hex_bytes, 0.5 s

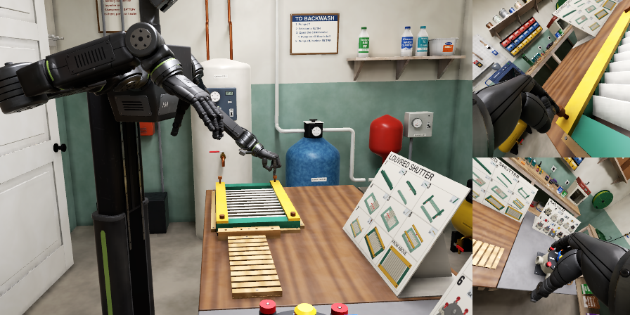R -83 126 818, 0 100 0, 95 0 -33, 81, tips 13 -10 103, 18 89 104, 3 90 105, -11 90 102, -24 88 86. L 162 454 1736, 29 94 -15, -84 33 42, 0, tips 18 -37 68, 15 -36 103, 5 -37 62, -8 -34 56, -19 -32 50. Base. Camera 539, 0 21 98, 100 2 0

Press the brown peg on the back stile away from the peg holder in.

8017F17FB8008008000008008008008008008008008008008008008008008008008047D977F800800800FFF8008008007F0794835800800800800800800800800800801802803
